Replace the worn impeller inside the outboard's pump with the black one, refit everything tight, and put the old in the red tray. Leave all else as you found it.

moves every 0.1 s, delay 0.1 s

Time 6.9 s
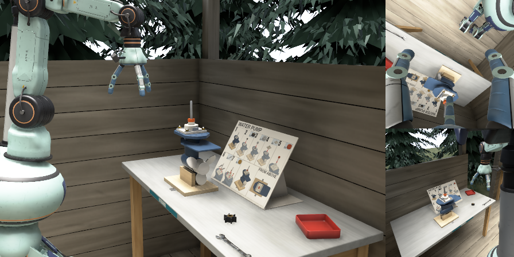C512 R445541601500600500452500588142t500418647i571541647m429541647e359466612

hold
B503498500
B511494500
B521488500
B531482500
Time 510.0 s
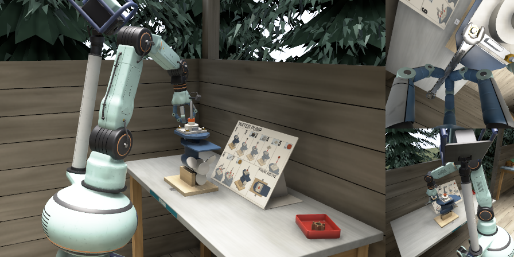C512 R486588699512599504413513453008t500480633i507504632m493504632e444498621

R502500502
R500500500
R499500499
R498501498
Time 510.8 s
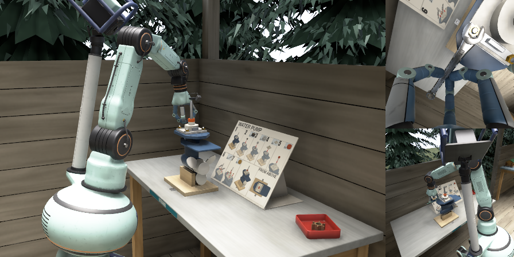C512 R486589699512599504413513453007t500480633i507504632m494504632e444498621

R507500504500511500500
R509499505500513500500
R510500505500514500500
R511500504500516500500
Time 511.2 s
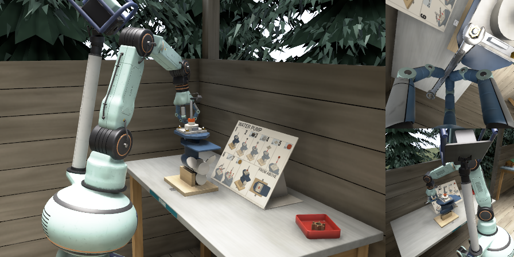C512 R489589700513599503407513465007t500481633i507505632m494504632e445499624

R512500504501518500500
R514500503500519501500
R515500503500520502500
R516500502500521503500
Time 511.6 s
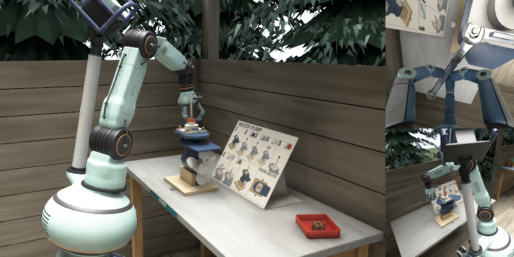C512 R494589702512599500401512491007t500481633i507505632m494504633e448501628

R516499500501521505500
R516500499501520506500
R516500497502520506500
R516499496503521506500
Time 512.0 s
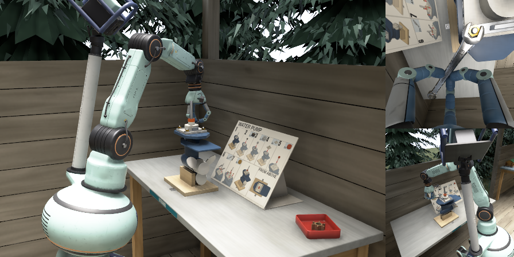C512 R501589702505600497403505523007t500481633i507505633m494505633e453504632

R515499495503521506500
R515500494502520505500
R514500492502519504500
R512500492502517503500
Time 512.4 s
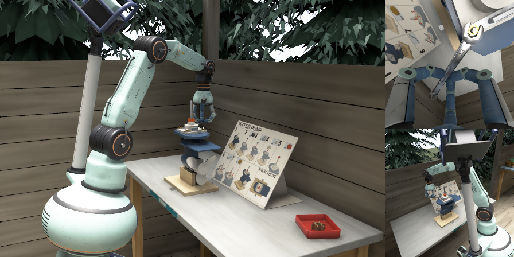C512 R507588701496600501414496552008t500482632i507506633m494506633e457506633

R509500493502513502500
R507500494501510501500
R506500494501509500500
R505500495500506500500
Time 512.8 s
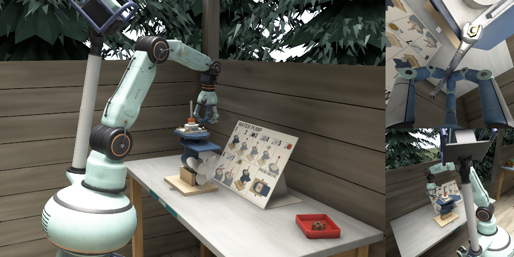C512 R510588699493600505427491568008t500482632i507507633m494506633e458506632

R504500496500504500500
hold
hold
hold
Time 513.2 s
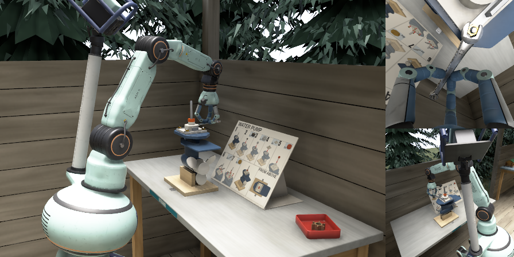C512 R512588698493600506433491573008t500483632i507507633m494507633e458506631

R498500500500495500500
R496500503500490500500
R497500506499490499500
R499499508498494498500
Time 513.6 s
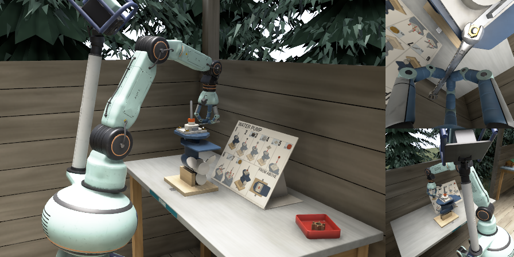C512 R511588698493600505428491568008t500482632i507506633m494506633e458506632

R502498510497497497500
R504498510496499496500
R504495509495500494500
R504492506494500493500t500505497i495496497m505496496
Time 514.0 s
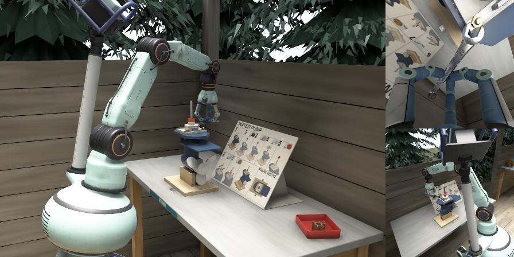C512 R512588702497600501424497565007t500481633i507505632m494504633e459507635

R509488499495503495500
R516485490496506497500
R522486477497508497500
R524490468498509497500
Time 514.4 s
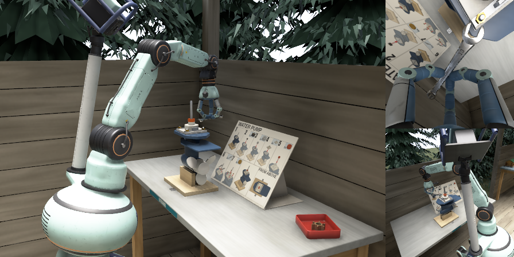C512 R517582700505600492428509569007t500481634i506504632m494504633e460508636

R519500464498507498500
R512510466499504499500
R505514477
R499513488
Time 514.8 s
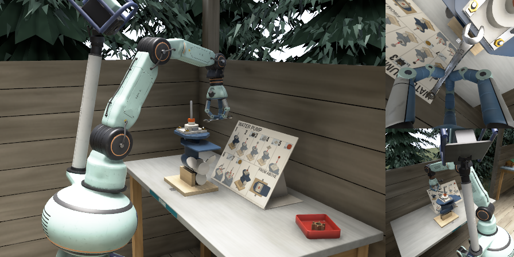C512 R525583687506599490435511575007t500481634i506504632m494504633e460506631

R498508495
hold
hold
hold
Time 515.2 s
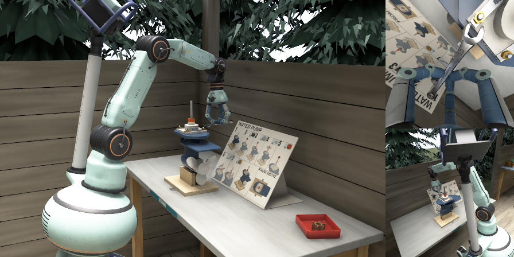C512 R524586683507599490435512575007t500481634i506504632m494504633e459505630

hold
R496500497493501494500
R493500494488501489500
R492501494491501492500
R493503494
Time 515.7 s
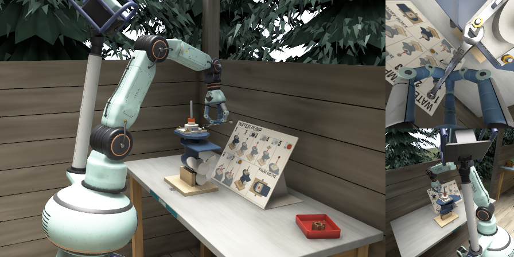C512 R523586681516597480437526574007t500481634i506504632m494504633e456504630

R496504495
R499503498
hold
R501501499
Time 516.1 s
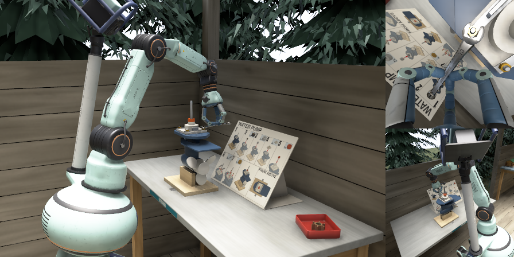C512 R521588680517596479438527574007t500481634i506504632m494504633e456504630

R502501498
R502500498
R501500500
R499500501
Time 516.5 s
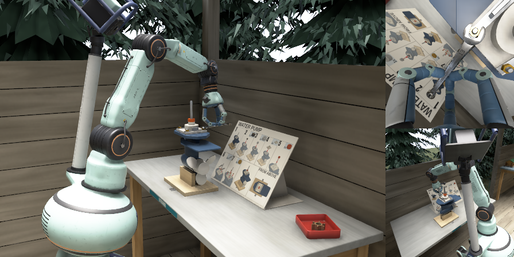C512 R522588679517596478438527574007t500481634i506505632m494504633e456504630

R498501501
R498501501
hold
R501501499
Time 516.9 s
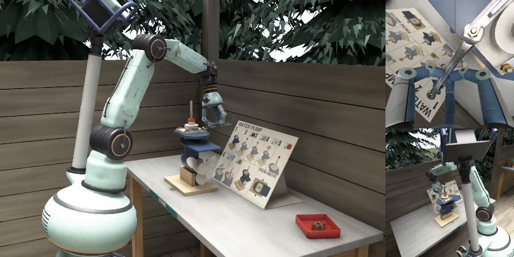C512 R521589680517596478438527574007t500481634i506504632m494504633e456504630

R504500496500505500500
R506500494500511500500
R507500493500514500500
R506500492500514500500
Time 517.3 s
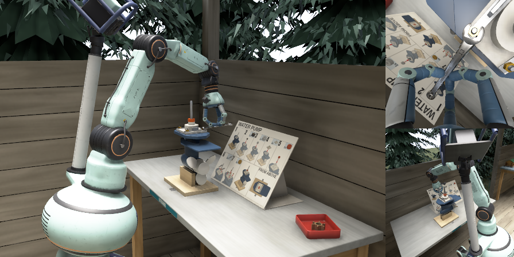C512 R523589678514596477446527580007t500481634i506504632m494504633e458505630

R507500490500517500500
R508500487501520500500
R507499486503521500500
R506499485505521501500
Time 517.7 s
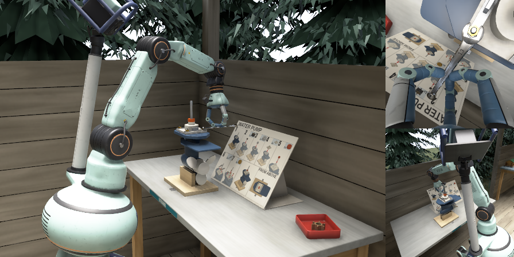C512 R526589674508596475466527590007t500481634i506504632m494504633e460506631

R504499484508521501500
R503499483511521501500
R502498483512521500500
R500498483512521499500
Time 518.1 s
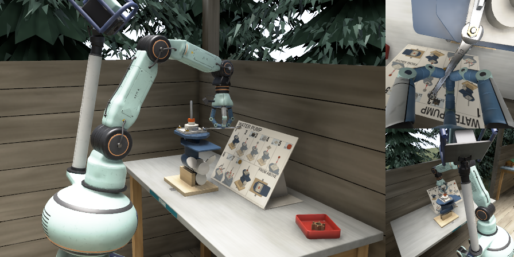C512 R528589667500599485497515599007t500481633i506505633m494505633e460505626

R498499483512521498500
R497499483510520497500
R496499485507518498500
R496499488505515498500
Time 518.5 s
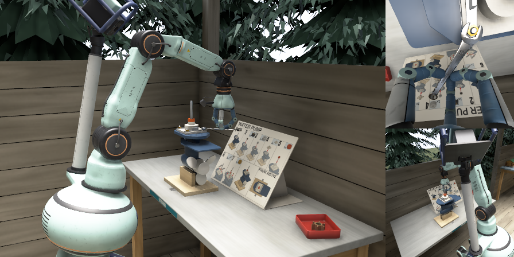C512 R528588660501600503531497595008t500482632i506506633m494506634e453500618

R496499490503513499500
R496499491502510499500
R496500493501507499500
R497500496500504500500
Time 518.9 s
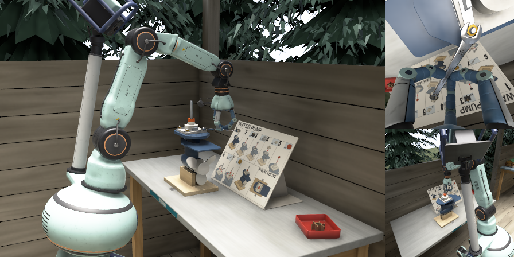C512 R527588657504600507546492588008t500483632i506507634m494507634e450498616

hold
R498500498
hold
hold
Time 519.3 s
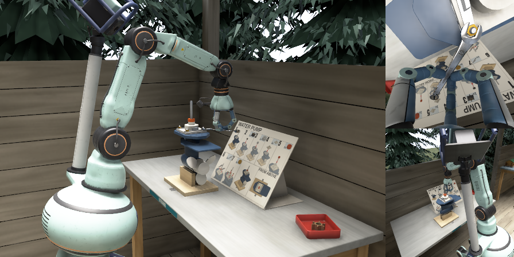C512 R527588656504600507549492587008t500483632i506507634m494507634e449498616

R499500502500494500500
R501500505500490500500
R505499505497491502500
R509499503494495503500
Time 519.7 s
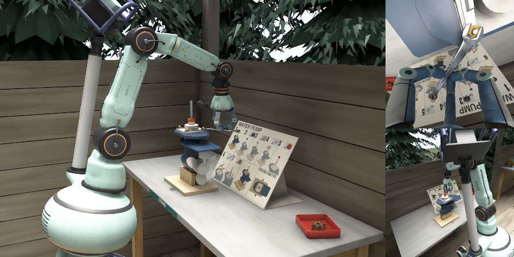C512 R527588658503600507542493591008t500482632i506506634m494506634e450499616

R511499501492498503500
R511497500490499504500
R509495500489500505500
R506494500489500505500
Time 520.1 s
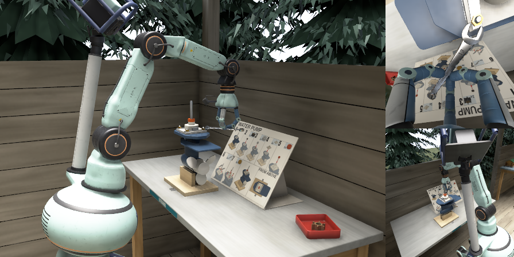C512 R531587658497600493539507592007t500481633i506505633m494505633e458502620

R499489494493502503500
R491485485498505501500
R478487478501507499500
R468493476502508499500
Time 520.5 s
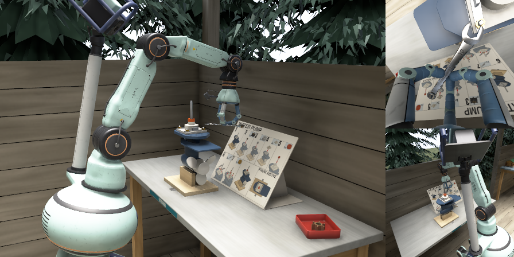C512 R529582653493599486543516589007t500481633i506505633m494504633e460503622

R465501480502507499500
R468507485501506500500
R478511493
R489512498500501500500
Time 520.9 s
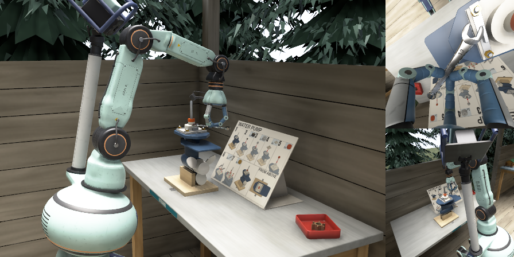C512 R515584645493599489552513585007t500481633i506505633m494504633e445497614

R496507500
hold
hold
hold
hold
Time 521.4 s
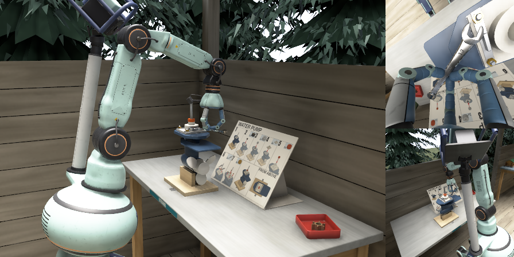C512 R514586645493599489552513585007t500481633i506505633m494504633e444497613

R496501502497501503500
R491502504494502505500
R491502505
R492503504
